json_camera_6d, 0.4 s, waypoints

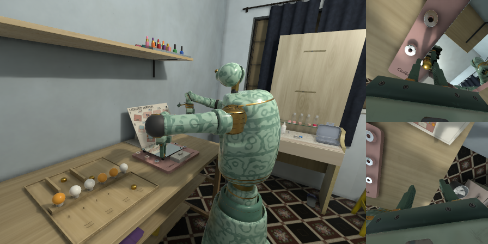R 43 3 1381, -5 96 26, 0 -26 96, 62. L -117 187 996, -5 97 25, 21 -24 95, 30. Base. Camera 500, 5 -97 -26
{"right": {"position": [0.043, 0.003, 1.381], "rotation": [-0.999, -0.046, -0.017, -0.005, -0.264, 0.964], "gripper": 0.062}, "left": {"position": [-0.117, 0.187, 0.996], "rotation": [-0.977, -0.097, 0.190, 0.208, -0.239, 0.949], "gripper": 0.030}, "base": [0.000, 0.000, 0.000]}

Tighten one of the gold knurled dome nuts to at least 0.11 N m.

{"right": {"position": [0.043, 0.003, 1.381], "rotation": [-0.999, -0.046, -0.017, -0.005, -0.264, 0.964], "gripper": 0.062}, "left": {"position": [-0.118, 0.187, 0.996], "rotation": [-0.980, 0.000, -0.201, -0.194, -0.259, 0.946], "gripper": 0.017}, "base": [0.000, 0.000, 0.000]}
